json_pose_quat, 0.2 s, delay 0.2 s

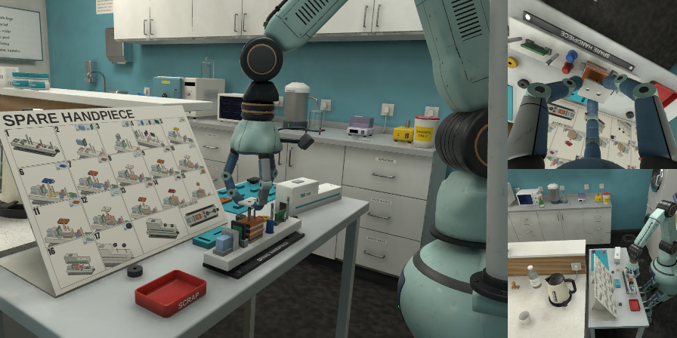R 316 197 110, 1 0 -100, 9 100 0, 33, tips 0 -24 147, 21 13 146, -21 13 146. Base. Camera -75 800 327, 53 -82 -22, -83 -55 4
{"arm": {"position": [0.316, 0.197, 0.110], "rotation": [0.004, 0.044, 0.999, 0.000], "gripper": 0.033, "thumb": [0.000, -0.024, 0.147], "index": [0.021, 0.013, 0.146], "middle": [-0.021, 0.013, 0.146]}, "base": [0.000, 0.000, 0.000]}

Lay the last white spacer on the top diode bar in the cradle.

{"arm": {"position": [0.317, 0.196, 0.106], "rotation": [0.004, 0.043, 0.999, 0.003], "gripper": 0.017, "thumb": [0.000, -0.023, 0.145], "index": [0.016, 0.011, 0.144], "middle": [-0.016, 0.011, 0.145]}}
